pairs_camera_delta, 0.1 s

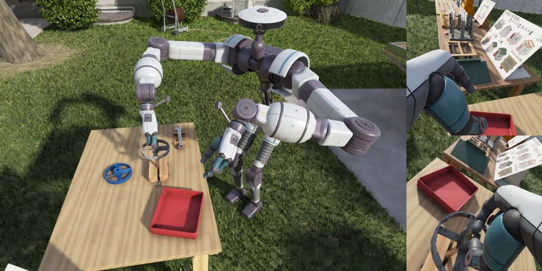R -237 45 1161, -1 81 59, 8 59 -80, 4, tips 24 40 133, 29 73 136, 9 55 80. L 10 115 889, -64 66 39, -13 -59 79, 34, tips 21 -20 153, 22 -95 154, 8 -54 93. Base. Camera 1786, 1 -81 -59

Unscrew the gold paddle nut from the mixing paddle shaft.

R: position x=+0 y=+2 z=+1 rotation rx=+0.1 ry=-13.3 rz=-9.8 grip=-4 thumb thumb_x=+2 thumb_y=+13 thumb_z=-6 index index_x=+1 index_y=-15 index_z=-8 middle middle_x=+0 middle_y=+0 middle_z=+0 | L: position x=+0 y=+0 z=+0 grip=+1 thumb thumb_x=+0 thumb_y=+0 thumb_z=+0 index index_x=+0 index_y=+0 index_z=+0 middle middle_x=+0 middle_y=+0 middle_z=+0 | base forward=+0 left=+0 turn_left=+0.0
